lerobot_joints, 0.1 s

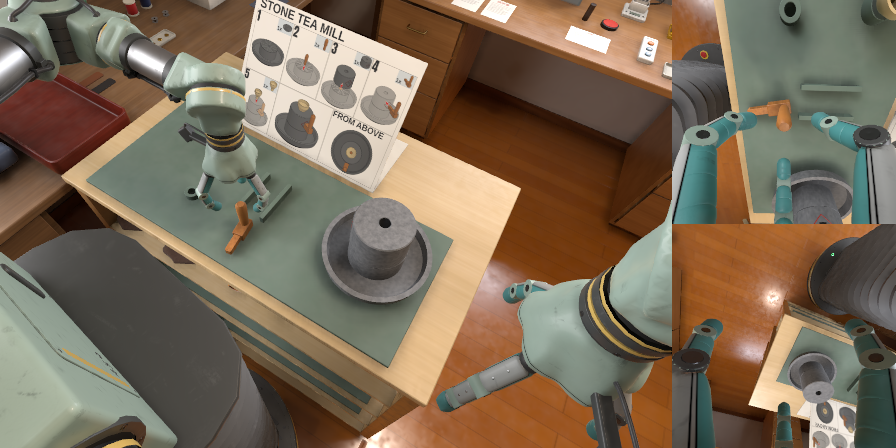R joints 112 70 -84 120 -122 139 91, 360 -355 1126, 0 0 -100, 0 100 0, 142, tips 0 -82 147, 71 41 147, -71 41 147. L joints 81 38 -91 119 -133 107 87, 417 149 905, 0 0 -100, 77 64 0, 70, tips 0 43 147, 37 -22 147, -37 -22 147. Torso joints 381. Base. Camera 156 -251 1525, 45 30 -84, 63 -77 7
{"right_j1.pos": 112.4, "right_j2.pos": 69.9, "right_j3.pos": -84.4, "right_j4.pos": 120.4, "right_j5.pos": -122.5, "right_j6.pos": 139.2, "right_j7.pos": 91.1, "right_grip.pos": 100, "right_thumb_x.pos": 0.0, "right_thumb_y.pos": -81.8, "right_thumb_z.pos": 146.7, "right_index_x.pos": 70.7, "right_index_y.pos": 40.8, "right_index_z.pos": 146.7, "right_middle_x.pos": -70.7, "right_middle_y.pos": 40.8, "right_middle_z.pos": 146.7, "left_j1.pos": 81.2, "left_j2.pos": 38.3, "left_j3.pos": -90.8, "left_j4.pos": 119.4, "left_j5.pos": -133.1, "left_j6.pos": 106.9, "left_j7.pos": 87.2, "left_grip.pos": 49, "left_thumb_x.pos": 0.0, "left_thumb_y.pos": 43.1, "left_thumb_z.pos": 146.6, "left_index_x.pos": 37.0, "left_index_y.pos": -21.5, "left_index_z.pos": 146.9, "left_middle_x.pos": -36.8, "left_middle_y.pos": -21.6, "left_middle_z.pos": 146.9, "t1.pos": 380.6, "forward.pos": 0.0, "left.pos": 0.0, "turn_left.pos": 0.0}

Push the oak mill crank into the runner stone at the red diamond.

{"right_j1.pos": 112.3, "right_j2.pos": 69.8, "right_j3.pos": -84.4, "right_j4.pos": 120.4, "right_j5.pos": -122.5, "right_j6.pos": 139.2, "right_j7.pos": 91.1, "right_grip.pos": 100, "right_thumb_x.pos": 0.0, "right_thumb_y.pos": -81.8, "right_thumb_z.pos": 146.7, "right_index_x.pos": 70.7, "right_index_y.pos": 40.8, "right_index_z.pos": 146.8, "right_middle_x.pos": -70.7, "right_middle_y.pos": 40.8, "right_middle_z.pos": 146.8, "left_j1.pos": 79.3, "left_j2.pos": 38.2, "left_j3.pos": -91.6, "left_j4.pos": 118.6, "left_j5.pos": -134.7, "left_j6.pos": 105.3, "left_j7.pos": 87.4, "left_grip.pos": 35, "left_thumb_x.pos": 0.0, "left_thumb_y.pos": 31.2, "left_thumb_z.pos": 146.6, "left_index_x.pos": 26.0, "left_index_y.pos": -15.5, "left_index_z.pos": 146.9, "left_middle_x.pos": -25.8, "left_middle_y.pos": -15.6, "left_middle_z.pos": 146.9, "t1.pos": 380.6, "forward.pos": 0.0, "left.pos": 0.0, "turn_left.pos": 0.0}
